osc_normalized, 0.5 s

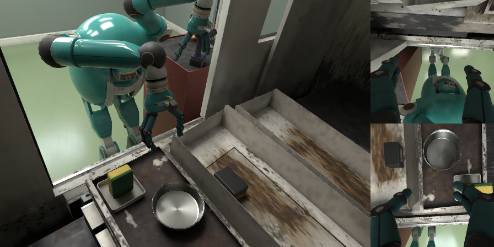R 692 -169 1073, 36 0 -93, -2 -100 -1, 84, tips 0 -51 145, 12 49 146, -12 50 146. L 454 115 1181, -11 0 -99, 0 -100 0, 126, tips 0 75 145, 12 -74 147, -12 -74 147. Camera 1091 -496 1567, -54 54 -64, 63 77 12

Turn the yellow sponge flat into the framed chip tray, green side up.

[-0.101, -0.679, -0.040, -0.001, 0.247, 0.018, -0.34, 0.000, 0.000, 0.000, 0.000, 0.000, 0.000, 0.000, 0.000, 0.000, 0.000, -0.001, 0.000, 0.000, 0.000, 0.000, -1.00, 0.000, 0.000, 0.000, 0.000, 0.000, 0.000, 0.000, 0.000, 0.000]
